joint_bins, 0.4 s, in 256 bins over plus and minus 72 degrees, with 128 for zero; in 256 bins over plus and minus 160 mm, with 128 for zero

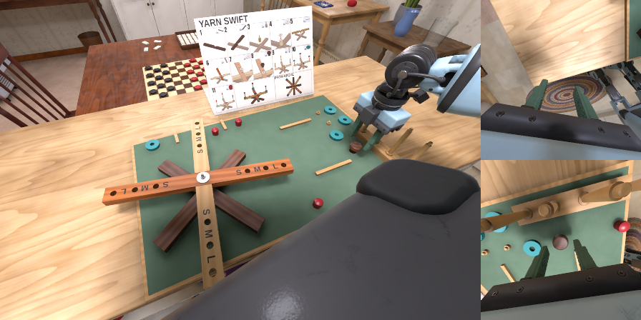R joints 105 97 -82 112 -91 83 -67, 362 -538 865, 0 0 -100, -99 14 0, 48. L joints 137 71 -86 118 105 -105 10, 416 354 1025, 0 0 -100, -63 -77 0, 50. Torso joints 373. Base. Head -30 51. Camera 192 -38 1268, 54 -32 -78, -51 -86 0

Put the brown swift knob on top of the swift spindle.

125 127 126 127 126 124 128 112 128 128 128 128 128 128 128 117 128 128 128 128 128 128
